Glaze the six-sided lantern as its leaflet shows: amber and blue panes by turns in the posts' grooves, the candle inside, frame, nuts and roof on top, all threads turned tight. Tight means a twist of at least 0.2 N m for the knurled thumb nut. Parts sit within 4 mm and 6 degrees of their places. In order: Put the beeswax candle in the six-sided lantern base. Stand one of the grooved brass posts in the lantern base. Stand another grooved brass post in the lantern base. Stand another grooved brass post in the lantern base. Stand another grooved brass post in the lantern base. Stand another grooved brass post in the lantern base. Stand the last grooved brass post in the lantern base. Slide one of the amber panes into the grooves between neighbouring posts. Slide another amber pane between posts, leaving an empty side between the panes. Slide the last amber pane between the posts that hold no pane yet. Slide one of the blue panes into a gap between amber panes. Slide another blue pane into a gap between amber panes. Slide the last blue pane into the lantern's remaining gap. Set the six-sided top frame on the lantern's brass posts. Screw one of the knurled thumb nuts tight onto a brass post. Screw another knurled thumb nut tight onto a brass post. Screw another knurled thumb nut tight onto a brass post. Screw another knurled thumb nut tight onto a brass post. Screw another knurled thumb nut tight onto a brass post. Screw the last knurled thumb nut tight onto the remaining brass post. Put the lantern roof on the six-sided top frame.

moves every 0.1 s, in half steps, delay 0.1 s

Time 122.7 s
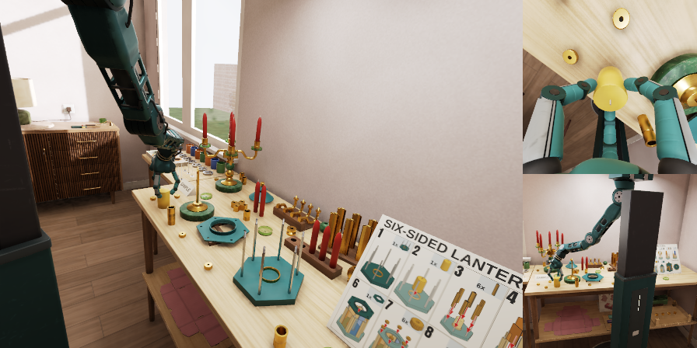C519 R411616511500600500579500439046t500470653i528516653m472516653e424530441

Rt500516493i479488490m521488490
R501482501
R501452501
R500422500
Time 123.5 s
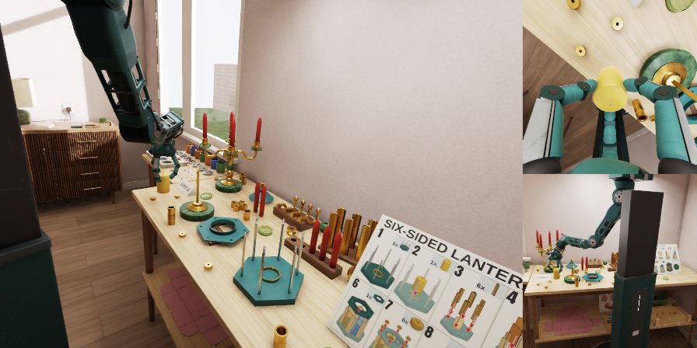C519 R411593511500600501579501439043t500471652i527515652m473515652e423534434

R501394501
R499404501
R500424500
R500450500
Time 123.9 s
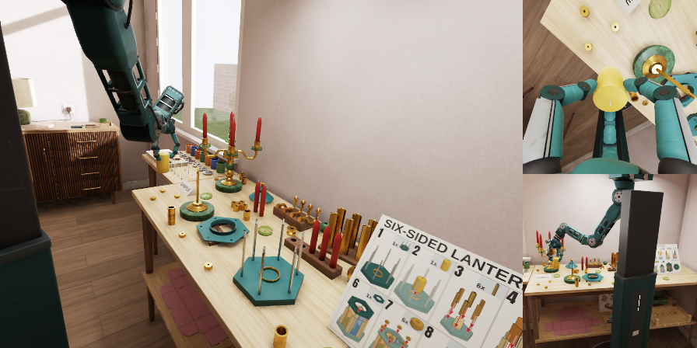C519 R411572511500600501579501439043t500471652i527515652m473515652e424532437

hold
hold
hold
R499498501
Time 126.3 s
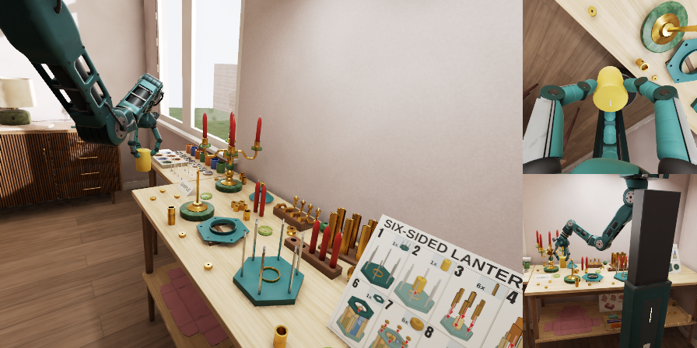C519 R405568487500600500573500432043t500471652i527515652m473515652e411532413

R504500501500502500500t500514495i480490491m520490491 B500500442
Ri479490491m521490491 B500500435
Ri480490491m521490491 B500500430
Ri480490491m520490491 B500500426
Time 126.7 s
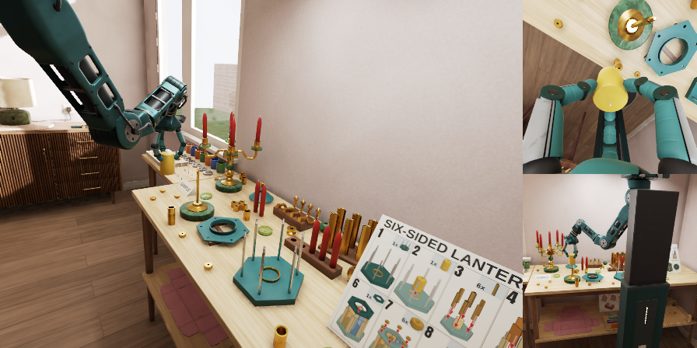C519 R431568483500600500558500419043t500471652i526515652m473515652e423532408

Ri480490491m520490491 B500500422
Ri480490491m521490491 B500500419
R501498498i480490491m521490491 B500500417
Ri480490491m521490491 B500500417
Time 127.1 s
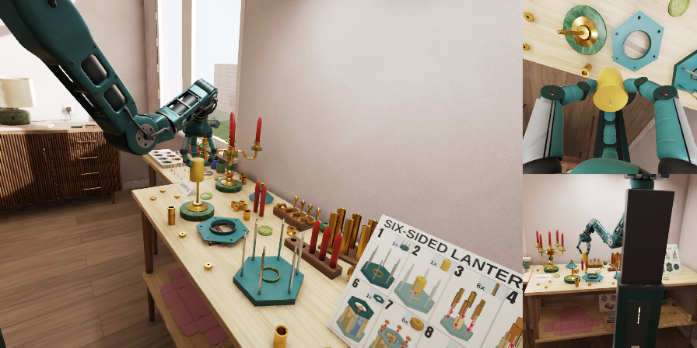C519 R461568469500600500538500407043t500471652i526515652m474515652e435532399

Ri479490491m521490491 B500500418
Ri479490491m521490491 B500500419
Ri479490491m521490491 B500500422
Ri479490491m521490491 B500500427
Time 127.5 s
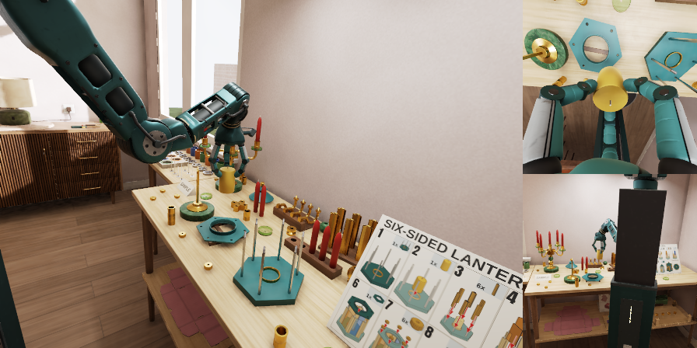C519 R487568449500600500515500401043t500471652i526515652m474515652e446532388

Ri479490491m521490491 B500500432
Ri479490491m521490491 B500500437
Ri479490491m521490491 B500500444
R498500502i479490491m521490491 B500500452
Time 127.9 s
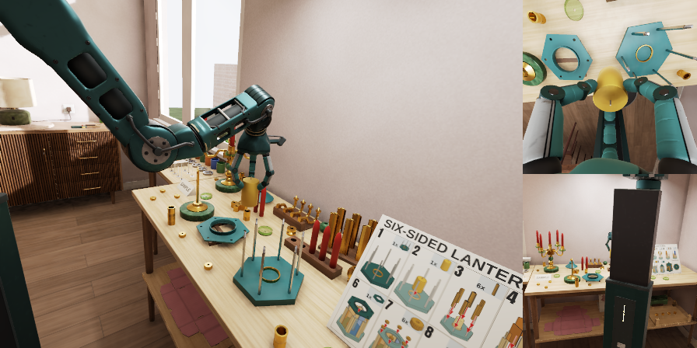C519 R504568430500600500496500400043t500471652i526515652m474515652e452532377

Ri479490491m521490491 B500500461
Ri479490491m521490491 B500500470
Ri479490491m521490491 B500500479
Ri479490491m521490491 B500500488
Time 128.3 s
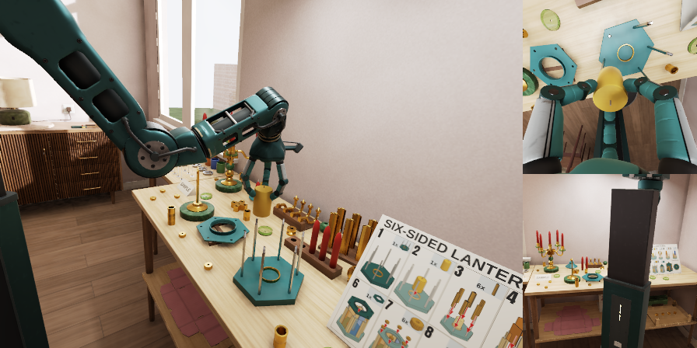C519 R511568419500600500486500401043t500471652i526515652m474515652e454532371

R499498502i479490491m521490491
Ri479490491m521490491
Ri479490491m521490491
Ri479490491m521490491
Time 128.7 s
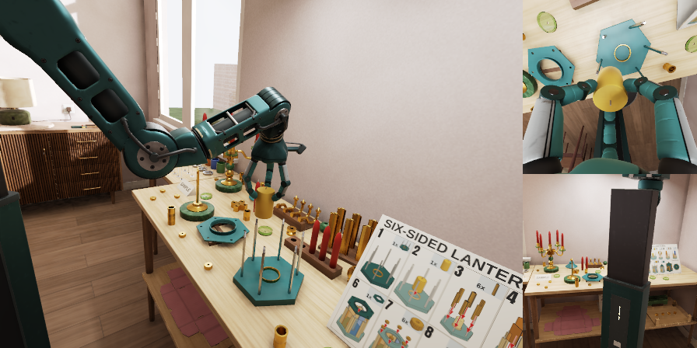C519 R511568418500600500485500401043t500471652i526515652m474515652e454532371

Ri479490491m521490491
Ri479490491m521490491
Ri479490491m521490491
Ri479490491m521490491
Ri479490491m521490491
Ri479490491m521490491
R501500498500502500500i479490491m521490491
R518506483500516500500i479491491m521490491
R534516466500536500500i479491491m521490491
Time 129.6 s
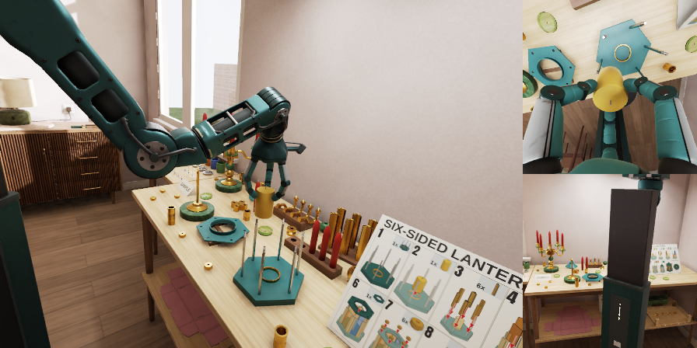C519 R512568418500600500484500401043t500471652i526515652m474515652e454532370

R539546460500556500500i479491491m521490491
R533578464500568500500i479491491m521490491
R518598476500570500500i479491491m521490491
R507600490499566498500i479491491m521490491
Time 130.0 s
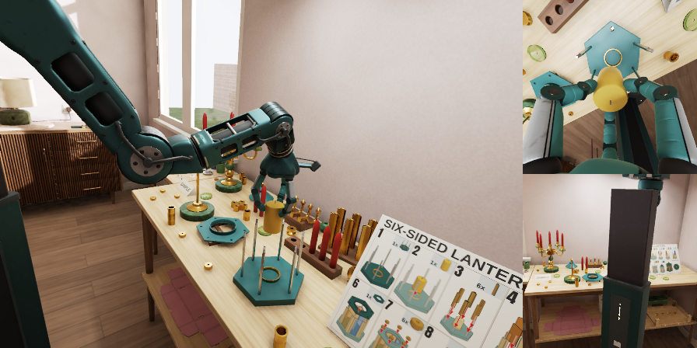C519 R519580410499600500444500417043t500471652i526515652m474515652e451534367

R502590499499546498500i479491491m521490491
R501578502499520498500i479491491m521490491
R500566500499506498500i479491491m521490491
R498554499i479491491m521490491
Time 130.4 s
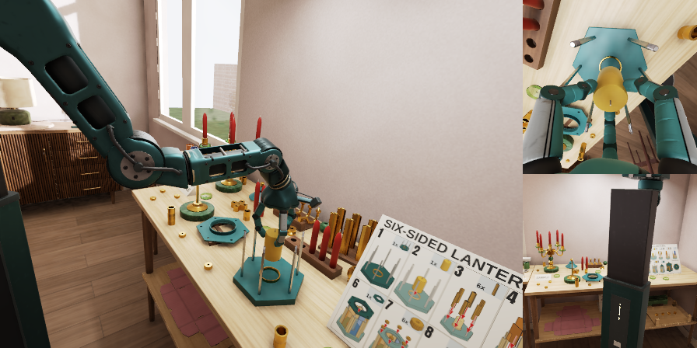C519 R520599410499600500424499435043t500471652i526515652m474515652e449535368

R498532499i479491491m521490491
Ri479491491m521490491
Ri479491491m521490491
Ri479491491m521490491
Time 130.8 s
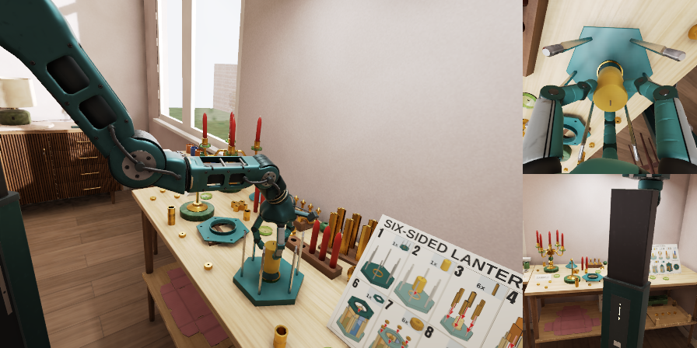C519 R520604409500600500424500435043t500471652i526515652m474515652e449535368

Ri479491491m521490491
Ri479491491m521490491
Ri479491491m521490491
R502500499i479491491m521490491
Ri479491491m521491491
Ri479491491m521491491
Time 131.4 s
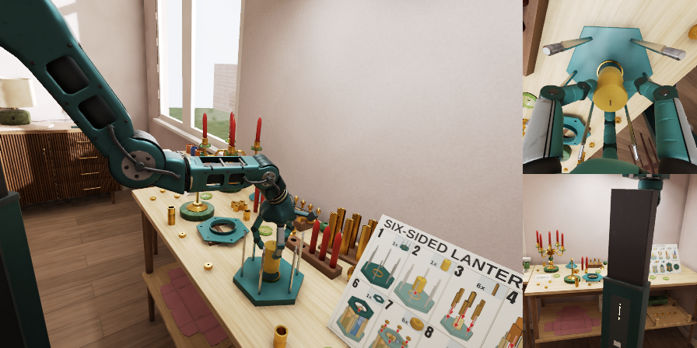C519 R520604409500600500424500435043t500471652i526515652m474515652e449535368

Ri479491491m521491491
Ri479491491m521491491
R499504498i479491491m521491491
R499514498i479491491m521491491
R500522500i479491491m521491491
R500522500i479491491m521491491
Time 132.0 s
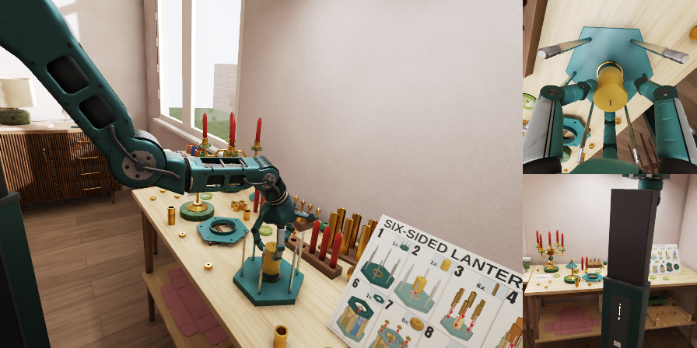C519 R520607409500600500424500435043t500471652i526515652m473515652e450535368

R500520500i479491491m521491491
R500516500i479491491m521491491
R500512500i479491491m521491491
Ri479491491m521491491
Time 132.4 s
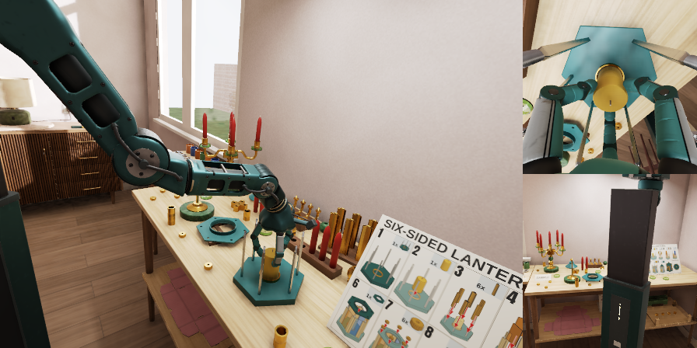C519 R520611409500600500424500435043t500471652i526515652m473515652e451534368

Ri479491491m521491491
Ri479491491m521491491
Ri479491491m521491491
Rt500508498i488495496m512495496
Rt500501500i499499500m501499500
Rt500499500i501500500m499500500
Rt500499500i501501500m499501500
Rt500498500i501501500m499501500
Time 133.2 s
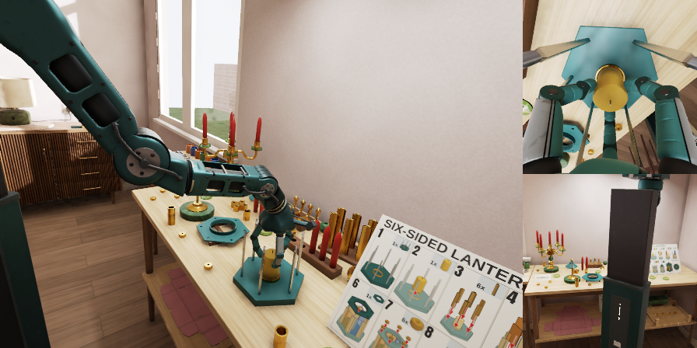C519 R520611409500600500424500435047t500469652i528516652m472516652e451534368

Rt500498500i502501500m498501500
Rt500491500i507504500m493504500
R500500500t500490500i507504500m493504500
Rm494503500
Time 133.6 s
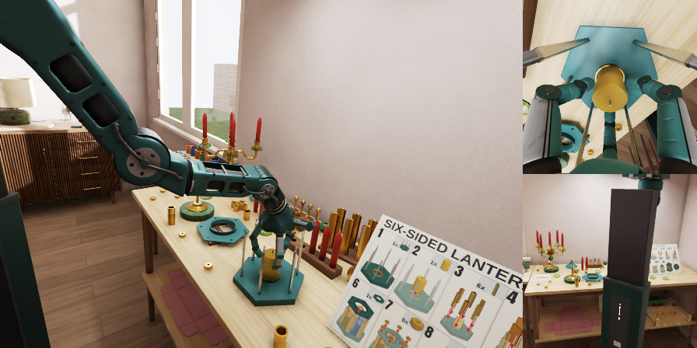C519 R520611409500600500424500435061t500461652i534519653m466519653e451534368

Ri503502500
hold
hold
R500490500
R500470500
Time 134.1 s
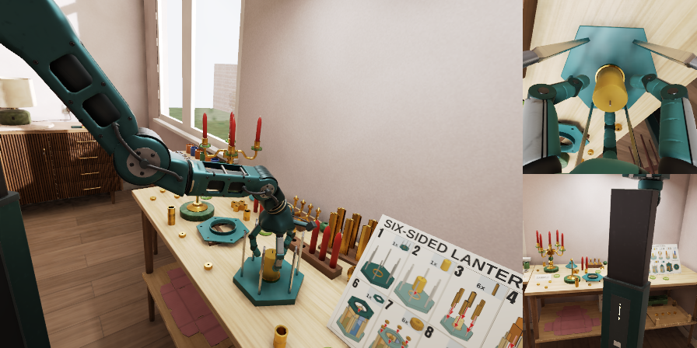C519 R520611409500600500424500435067t500458652i536521653m464521653e450534368

R500450500
R500434500
R499424498
R500420500
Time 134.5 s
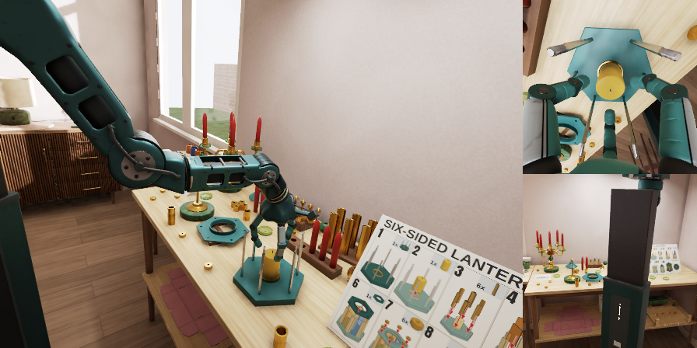C519 R520600409500600500424500435067t500458652i536521653m464521653e448536367

R500428500
R500442500
R500460500
hold
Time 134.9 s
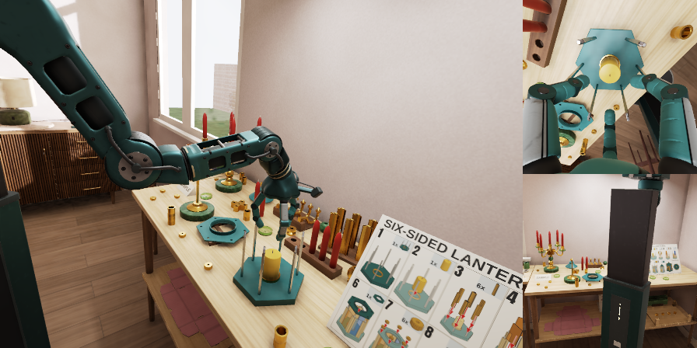C519 R520585409500600500424500435067t500458652i536521653m464521653e448536367

hold
hold
hold
R500464500
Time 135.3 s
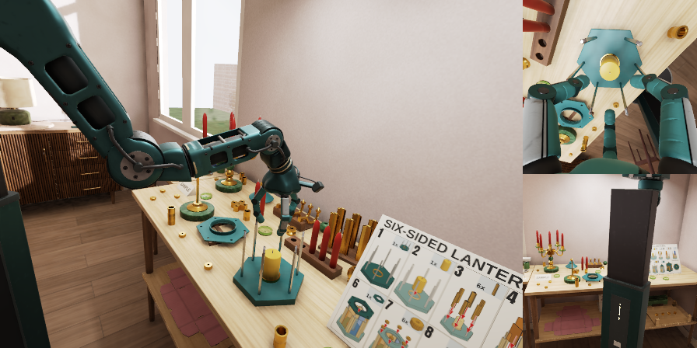C519 R520584409500600500424500435067t500458652i536521653m464521653e449535367

R500428500
R500404500
R500404500
R500416500
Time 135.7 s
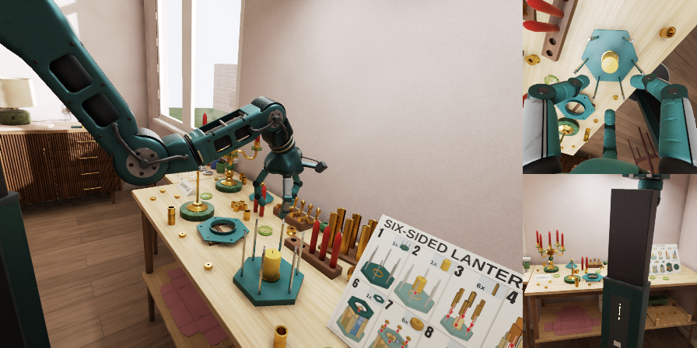C519 R520566409500600500424500435067t500458652i536521653m464521653e452533369

R500440500
R500468500
R502488499
R500498500
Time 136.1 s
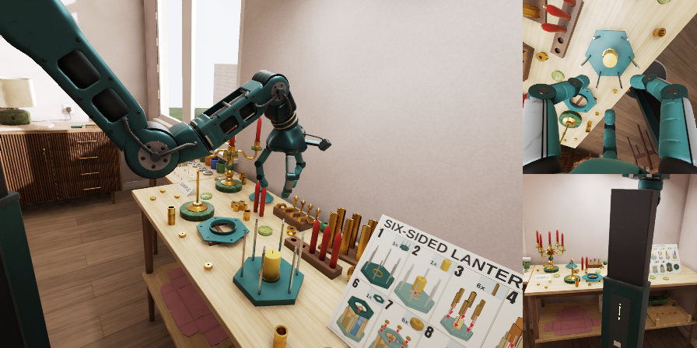C519 R520558409500600500424500435067t500458652i536521653m464521653e455531371

hold
hold
hold
B502500500
B510500500
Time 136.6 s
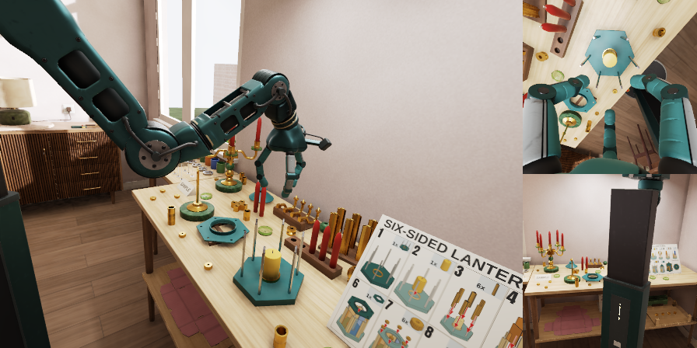C519 R520558409500600500424500435067t500458652i536521653m464521653e455531371

B520500500
B531500500
B540500501
B549500501
